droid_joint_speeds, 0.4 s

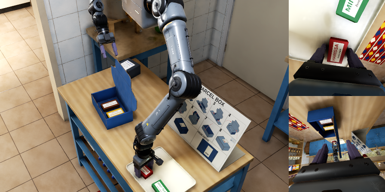R joints 25 86 -93 133 -13 -1 15, 146 -191 263, 3 71 -71, -100 1 -3, 60. L joints 25 62 -86 79 -30 -16 22, 252 455 20, -1 0 -100, 96 27 -1, 68. Torso joints 673. Base. Camera 659 1280 1282, -34 -68 -65, -89 45 0

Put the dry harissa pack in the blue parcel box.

[0.00, 0.00, 0.00, 0.00, 0.00, 0.00, 0.00, 0.37, -0.01, -0.01, 0.00, -0.02, 0.01, 0.00, 0.00, 0.70, 0.000, 0.000, 0.000, 0.000]
